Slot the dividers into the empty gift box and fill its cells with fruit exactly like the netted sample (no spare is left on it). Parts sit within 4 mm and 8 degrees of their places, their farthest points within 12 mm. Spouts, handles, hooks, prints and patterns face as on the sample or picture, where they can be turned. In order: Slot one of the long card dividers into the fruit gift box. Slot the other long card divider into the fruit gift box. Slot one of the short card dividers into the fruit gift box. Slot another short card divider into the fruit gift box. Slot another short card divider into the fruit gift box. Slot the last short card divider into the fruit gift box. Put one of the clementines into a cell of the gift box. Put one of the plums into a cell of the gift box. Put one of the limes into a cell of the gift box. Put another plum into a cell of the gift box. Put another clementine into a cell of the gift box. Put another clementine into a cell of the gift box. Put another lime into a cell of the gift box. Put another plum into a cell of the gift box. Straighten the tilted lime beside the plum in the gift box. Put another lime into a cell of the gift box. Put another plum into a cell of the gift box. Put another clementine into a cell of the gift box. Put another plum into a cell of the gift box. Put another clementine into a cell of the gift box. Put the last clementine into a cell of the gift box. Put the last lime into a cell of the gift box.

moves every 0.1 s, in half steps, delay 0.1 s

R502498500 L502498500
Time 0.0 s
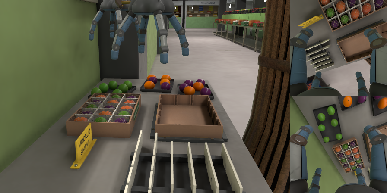C516 R467518557500600500528500404196t500390679i609500679m500609679r391500679e510410645 L504523452500600500471500596196t500610679i610500679m500390679r390500679e599458409

R502504500 L502504500
R502518500e497522493 L502518498e493516503
R502532500e497538493 L504534501e494534501
R502538498e497544495 L504540501e494542501
R502530498e497536495 L502530498e494534501
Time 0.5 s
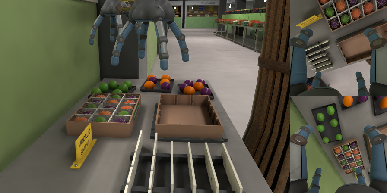C516 R467523557500600500528500404196t500390679i609500679m500609679r391500679e510414645 L504528452500600500471500596196t500610679i610500679m500390679r390500679e599462409

R502516500e497522493 L502516498e494518501
hold
hold
hold
hold
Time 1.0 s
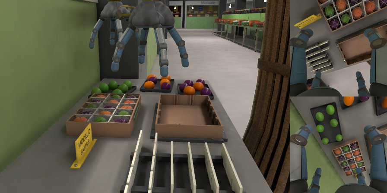C516 R467526557500600500528500404196t500390679i609500679m500609679r391500679e510419645 L504531452500600500471500596196t500610679i610500679m500390679r390500679e599467409

Rt500501500i499500500m500499500r501500500 L501502494t500499500i499500500m500501500r501500500
Rt500503501i495500502m500495502r505500502 L500506488500498500500t500496501i494500502m500506502r506500502
Rt500513503i481500505m500481505r519500505 L501508484500496500500t500486504i480500506m500520506r520500506
Rt500504500i496500500m500496500r504500500 L502508482500496500500t500496500i496500500m500504500r504500500
Rt500502499 L502506482500496502500t500499499i500500498m500500498r500500498
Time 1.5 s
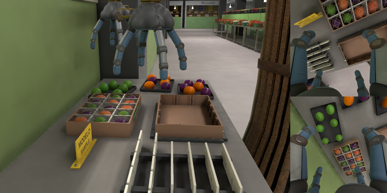C516 R467526557500600500528500404182t500398681i599500682m500599682r401500682e510419645 L503533449500600500470500595181t500601681i599500682m500401682r401500682e600467409

Rt500498498i505500497m500505497r495500497 L501506484500496502500t500503497r495500496
Rt500501499i500500498m500500498r500500498 L501508484500496500500t500499499i500500498m500500498r500500498
Rt500504499i498500499m500498499r502500499 L499508484t500496499i497500499m500503499r503500499
Rt500506499i497500499m500497499r503500499 L499508484500498500500t500494500i496500500m500504500r504500500
Rt500505500i496500500m500496500r504500500 L501508484500496500500t500495500i496500500m500504500r505500500
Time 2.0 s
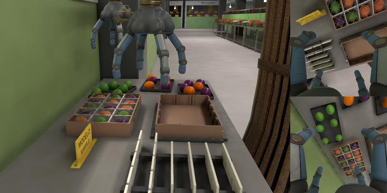C516 R467526557500600500528500404181t500400679i600500679m500600679r400500679e510419645 L503535445500600500467500594180t500600679i600500679m500400679r400500679e601467409

Ri495500500m500495500r505500500 L502508482i495500500m500505500r505500500
Rt500502500i495500500m500495500r505500500 L502508482500496502500t500498500r505500500e497494495
Rt500502500i495500500m500495500r505500500 L501508484t500498500i495500500m500505500r505500500
Rt500504500i495500500m500495500r505500500 L501508484500496500500t500497500i495500500m500505500r505500500
Ri495500500m500495500r505500500 L501508484t500497500i495500500m500505500r505500500
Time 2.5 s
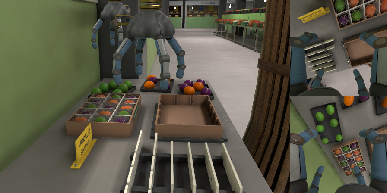C516 R467526557500600500528500404169t500405679i594500679m500594679r406500679e510419645 L503538440500600500464500593169t500595679i593500679m500407679r408500679e603467408

Rt500505500i495500500m500495500r505500500 L501506484500498500500t500495500i495500500m500505500r505500500
Rt500503500i495500500m500495500r505500500 L502506482500496500500t500497500i495500500m500505500r504500500
Rt500505500i495500500m500495500r505500500 L501508484t500495500i495500500m500505500r505500500
Rt500503500i495500500m500495500r505500500 L501508484500496502500t500497500i495500500m500505500r504500500
Rt500505500i495500500m500495500r505500500 L501508484t500494500i495500500m500505500r505500500
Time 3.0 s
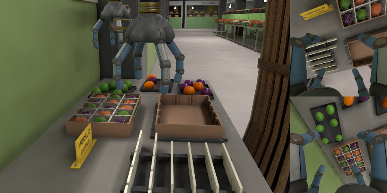C516 R467526557500600500528500404155t500412679i586500679m500586679r414500679e510419645 L502541436500600500461500592155t500589679i586500679m500414679r414500679e603468408

Rt500503500i495500500m500495500r505500500 L501508484498496500500t500497500i495500500m500505500r504500500
Rt500505500i495500500m500495500r505500500 L501508484t500494500i495500500m500505500r505500500
Rt500503500i495500500m500495500r505500500 L499508484500496500500t500497500i496500500m500504500r504500500
Rt500506500i495500500m500495500r505500500 L499508484t500494500i495500500m500505500r505500500
Rt500503500i495500500m500495500r505500500 L501508484500496500500t500497500i496500500m500504500r505500500
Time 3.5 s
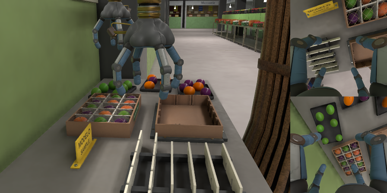C516 R467526557500600500528500404142t500418679i579500679m500579679r421500679e510419645 L502543431500600500458500591142t500582679i579500679m500421679r421500679e604468408

Rt500506500i495500500m500495500r505500500 L503506484t500495500i495500500m500505500r505500500
Rt500503500i495500500m500495500r505500500 L501506484500498502500t500497500i496500500m500504500r504500500e495494497
Rt500505500i495500500m500495500r505500500 L501508484500496502500t500495500i495500500m500505500r505500500e495492497
Ri496500500m500496500r504500500 L501508484500496500500i495500500m500505500r505500500e492496500
Rt500505500i495500500m500495500r505500500 L501508484500496500500t500495500i495500500m500505500r505500500e492498500
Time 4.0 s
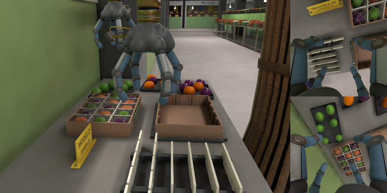C516 R467526557500600500528500404128t500425679i572500679m500572679r428500679e510419645 L502546426500600500455500589128t500575679i573500679m500427679r427500679e605467407

Rt500505500i496500500m500496500r504500500 L501508484t500495500i495500500m500505500r504500500
Rt500505500i495500500m500495500r505500500 L502506482500498500500t500495500i495500500m500505500r505500500
R504498501t500505500i495500500m500495500r505500500 L501506484500496500500t500495500i495500500m500505500r505500500
Rt500505500i495500500m500495500r505500500 L501508484t500495500i495500500m500505500r505500500
Rt500505500i495500500m500495500r505500500 L501508484500496502500t500495500i496500500m500504500r505500500
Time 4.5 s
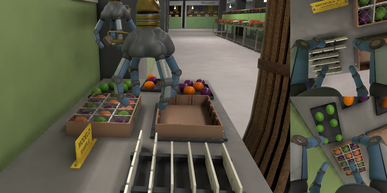C516 R467526556500600500528500404114t500432679i566500679m500566679r434500679e510419645 L501548422500600500452500588114t500568679i566500679m500434679r434500679e605467407

Rt500505500i495500500m500495500r505500500 L499506484500496502500t500495500i495500500m500505500r505500500
Rt500505500i495500500m500495500r505500500 L499506484500496500500t500495500i496500500m500504500r504500500
Rt500505500i495500500m500495500r505500500 L501508484t500495500i495500500m500505500r505500500
Rt500505500i496500500m500496500r504500500 L501508484500498500500t500495500i495500500m500505500r505500500
Rt500505500i495500500m500495500r505500500 L501508484500496500500t500495500i495500500m500505500r505500500
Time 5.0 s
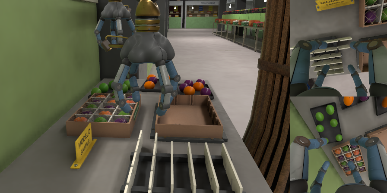C516 R467526557500600500528500404100t500440679i559500679m500559679r441500679e510419645 L501551417500600500450500586100t500560679i559500679m500441679r441500679e604468407

Rt500505500i496500500m500496500r504500500 L501508484t500495500i495500500m500505500r505500500
Rt500505500i495500500m500495500r505500500 L501508484498496502500t500495499i493500499m500507499r507500499
Rt500505500i496500500m500496500r504500500 L501506484t500487497i481500495m500519495r519500495
Rt500503499i495500499m500495499r505500499 L501506484500496500500t500496500i496500500m500504500r503500500
Rt500512497i482500495m500482495r518500495 L501508484t500497501i499500501m500501501r501500501
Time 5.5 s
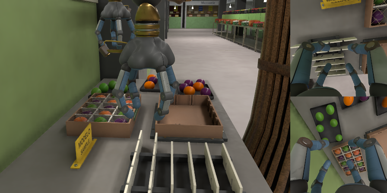C516 R467526557500600500528500404086t500447679i552500679m500552679r448500679e510419645 L500553412500600500447500585074t500549677i545500677m500455677r455500676e604468407

Rt500504500i496500500m500496500r504500500 L501508486500496500500t500497500i496500500m500504500r504500500e488492500
Rt500502501i498500501m500498501r502500501 L501506484t500487496i481500494m500519494r519500494e488490498
Rt500501502i501500503m500501503r499500503 L499506484500498502500t500497501i497500501m500503501r502500501
Rt500503501 L499508484500496502500t500499502r497500503
Rt500504500i496500500m500496500r504500500 L501508484500496500500t500500501i500500501m500500501r500500501
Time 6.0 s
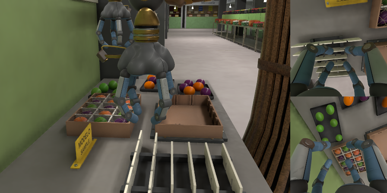C516 R467526556500600500528500404072t500454679i545500679m500545679r455500679e510419645 L500556408500600500444500583060t500542677i538500676m500463676r462500676e603467407

Rt500505500i496500500m500496500r504500500 L501506484500496500500t500499500i501500501m500499501r499500501
Rt500506498i490500497m500490497r510500497 L501506484t500497499i497500499m500503499r503500499
Rt500501500i498500500m500498500r502500500 L501506486500498500500t500490496i487500495m500513495r513500495
Rt500501500i498500500m500498500r502500500 L501506484498496500500t500497501i497500501m500503501r502500501
Rt500510497i487500495m500487495r513500495 L501508484t500499502r500500502
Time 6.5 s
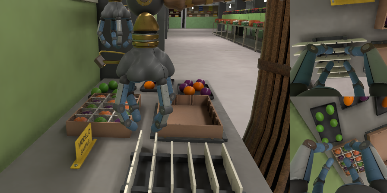C516 R467526556500600500528500404059t500460678i538500678m500538678r462500678e510419645 L500558403500600500441500581050t500536676i533500676m500467676r466500676e602466407

Rt500501501i499500501m500499501r501500501 L501508484500496502500t500501503i502500504m500498504r498500504
Rt500502499i496500499m500496499r504500499 L501506484t500497501i498500501m500502501r502500501
Rt500497502i507500503m500507503r493500503 L501506484500496500500t500495500i495500500m500505500r505500500
Rt500499501 L501508484t500494500i495500500m500505500r506500500
L501508484500498500500t500494500i495500500m500505500r505500500
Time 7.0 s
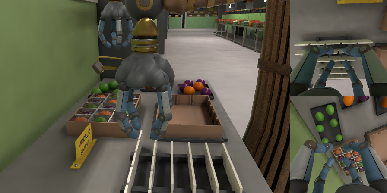C516 R467526556500600500528500404053t500463678i535500678m500535678r465500678e510419645 L499561398500600500438500579047t500534679i532500679m500468679r467500679e601466408

L501506486500496502500t500495500i496500500m500504500r505500500
L501506486t500493497i490500496m500510496r510500496
L501506486500498500500t500486493i479500490m500521490r521500490e482488500
L501506486500498500500t500499500i499500500m500501500r501500500
L502502492t500495498i493500497m500507497r507500497
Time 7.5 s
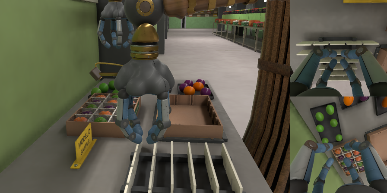C516 R467526556500600500528500404056t500462679i538500679m500538679r462500679e510419645 L499563394500600500437500577017t500520675i517500674m500483674r483500673e600465408

Lt500506504i509500505m500491505r491500505
Lt500499500i498500500m500502500r502500500
Lt500492496i488500494m500512494r512500494
L502498500t500500501i501500501m500499501r499500501
Lt500504503i508500504m500492504r492500504
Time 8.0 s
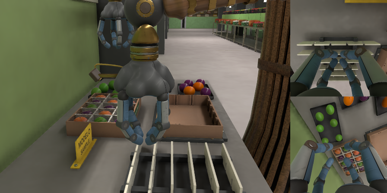C516 R467526556500600500528500404056t500462679i538500679m500538679r462500679e510419645 L499564393500600500436500577012t500518675i514500673m500486673r486500673e599465407

hold
R504496501
Lr498500501
hold
hold
L495508503
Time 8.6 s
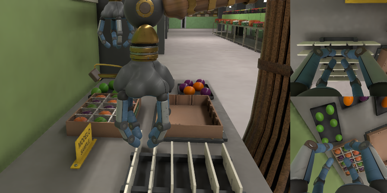C516 R467526556500600500528500404056t500462679i538500679m500538679r462500679e510419645 L499564393500600500436500577030t500524679i525500679m500475679r475500679e599465407

L485518503
R502500502 L475534505
L470544506
L480544506
L493536503t500497500i497500500m500503500r503500500
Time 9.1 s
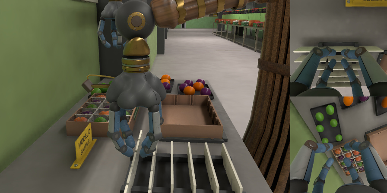C516 R467526557500600500528500404056t500462679i538500679m500538679r462500679e510419645 L494571394501600501436500577030t500524679i525500679m500475679r475500679e590464413

L504528503t500495500i495500500m500505500r505500500
L506520501t500495500i495500500m500505500r505500500
L504510501t500495500i495500500m500505500r505500500
L502504500t500495500i495500500m500505500r505500500
Lt500495500i495500500m500505500r506500500
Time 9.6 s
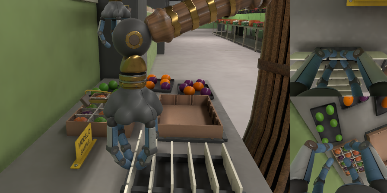C516 R467526557500600500528500404056t500462679i538500679m500538679r462500679e510419645 L493579394500600500436500577019t500519679i520500679m500480679r480500679e586465417

Lt500494500i494500500m500506500r506500500
L504498501t500498500i494500500m500506500r506500500
Lt500500499i496500499m500501499r501500499
Lt500493496i491500495m500510494r510501494
Lt500487492i484499489m501517489r518501488
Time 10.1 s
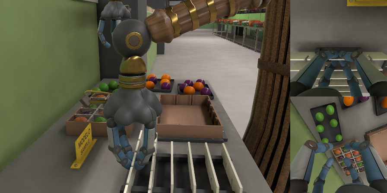C516 R467526557500600500528500404056t500462679i538500679m500538679r462500679e510419645 L492579394500600500436500577011t500515680i514501680m499485680r485500681e585465417

Lt500483491i479499486m501523486r524501485
R502498500 L502496502
L504488503m502521487
L504478501
L504466501r522503486e503488484
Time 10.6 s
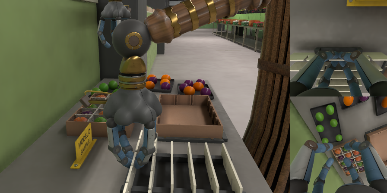C516 R467526557500600500528500404056t500462679i538500679m500538679r462500679e510419645 L492578394500600500436500577006t500512678i512501678m499487678r487499678e586465417

L504458501
L504468501
hold
hold
hold
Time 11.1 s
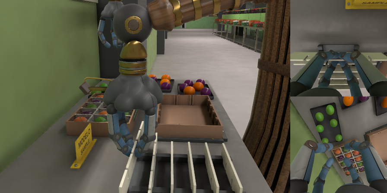C516 R467526557500600500528500404056t500462679i538500679m500538679r462500679e510419645 L492572394500600500436500577006t500512678i512501678m499487678r487499678e589464413

hold
Li481498488m503521487r522504486
L504496501
L506494501
hold
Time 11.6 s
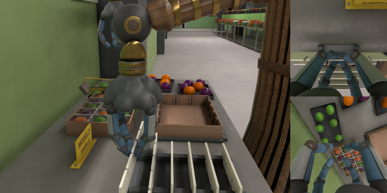C516 R467526557500600500528500404056t500462679i538500679m500538679r462500679e510419645 L492571394500600500436500577006t500512678i512501678m499487678r487499678e589464413

hold
Lt499486491i481497488r522505486
hold
L502490500
L504474501
L507456507
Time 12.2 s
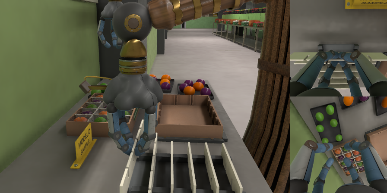C516 R467526557500600500528500404056t500462679i538500679m500538679r462500679e510419645 L493570394500600500436500577006t500512678i512501678m499487678r487499678e590464412

L508442520
L518450542t499486491i481496488m504520487r522506486e523502486
L532474576e533518498
L541494600e536534513
L543500609e533538521
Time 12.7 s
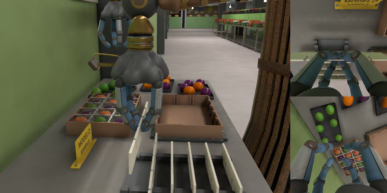C516 R467526557500600500528500404056t500462679i538500679m500538679r462500679e510419645 L497560406499600500436500577006t500512678i512501678m499487678r487499678e599466408

L543500609500500498500e528534522
L542500606e524532525
L542502604e521532529
L542502604e518532530
L542500604t499486491r522507486e514530531
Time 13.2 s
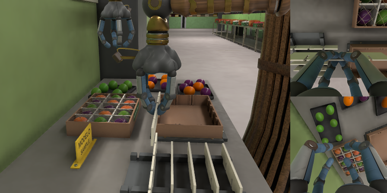C516 R467526557500600500528500404056t500462679i538500679m500538679r462500679e510419645 L508560435499600500436500577006t500512678i512501678m499487678r487499678e610476414

L542500604e512528533
L542500604t499486491e509526535
L542500604t499486492i481495488e507526536
L542500604t499486492e505524538
L543500602t499486492m505520488r522508486e504524540
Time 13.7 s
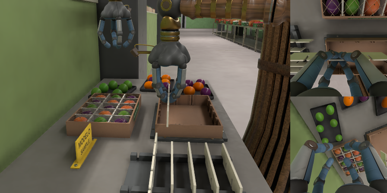C516 R467526557500600500528500404056t500462679i538500679m500538679r462500679e510419645 L519560464500600500436500577006t500512678i512501678m499487678r487499678e616485423

L543502600t499485491
L541506598t499485491e514540570
L532516576t499485491e515536566
L518528540t499485491m505520487e511524547
L508526512t499485491e508512530
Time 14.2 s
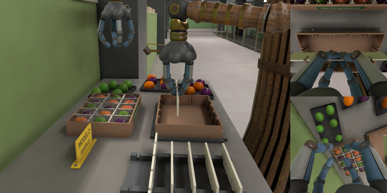C516 R467526557500600500528500404056t500462679i538500679m500538679r462500679e510419645 L528562488500600500436500577006t500513678i512501678m499487678r487499678e620494438

L504514501t499485491
Lt499485491
Lt498485491
Lt498485491
Lt498485491r522509486
Lt498485491
Lt498485491
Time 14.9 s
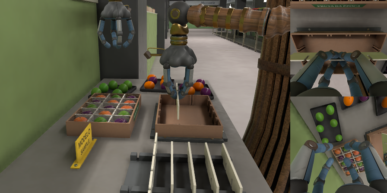C516 R467526557500600500528500404056t500462679i538500679m500538679r462500679e510419645 L528565489500600500436500577006t500513678i512501678m499487678r487500678e622495442

L503500496t498485491m506520488
Lt498485491i481494488
Lt498485491
Lt498485491
Lt498485491
L502504500498498500500t498485491
L500512500t498485491
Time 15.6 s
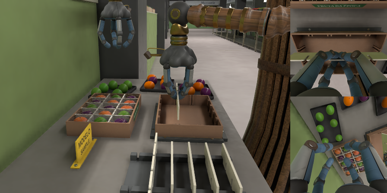C516 R467526557500600500528500404056t500462679i538500679m500538679r462500679e510419645 L528566488500600500436500577006t500513678i512501678m499487678r487500678e622495441

L500514500t498485491
L502510498t498485491r522510486
L504506501t498485491
L504506503t498485491
L504506503502500498500t498485491e496504511
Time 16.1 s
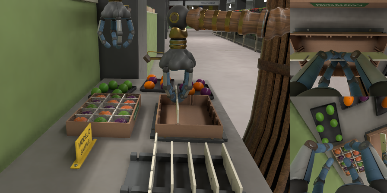C516 R467526557500600500528500404056t500462679i538500679m500538679r462500679e510419645 L528569489501600499436501576006t500513678i512501678m499487678r487500678e622496443

L504506501t498485491e502508519
L502508498502500500500t498485491e506510522
L503514496t498485491m507520487e506508522
L503522496t498485491e503506515
L503526496t498485491
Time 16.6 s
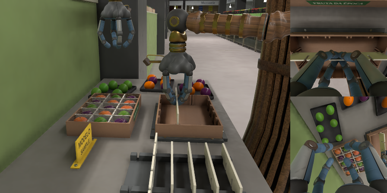C516 R467526557500600500528500404056t500462679i538500679m500538679r462500679e510419645 L528572489501600501436500576006t500513678i512501678m499487678r487500679e623498447

L502528498t498485491
L504528499t498485491
L504522499t498485491
L502516498t498485491r522511486
Lt498485491
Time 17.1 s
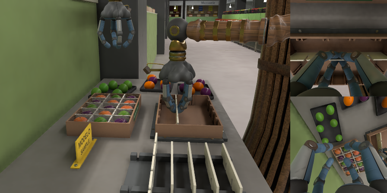C516 R467526557500600500528500404056t500462679i538500679m500538679r462500679e510419645 L528579489501600501436500577006t500513678i512501678m499487678r487500679e624498449

Lt498485491i481493488
Lt498485491
Lt498485491
Lt498489493i486496491m504515491r517504490
Lt499496498i495498497m502505497r506503497
Lt500501500i501500500m500499500r499500500
Lt500501500i501500500m500499500
Lt500502500i502500500m501499500r498501500
Lt500502500i502499500m501498500r498501500
Lt500506500i506499500m501494500r494501500
Lt500508500i509499500m502492500r492501500
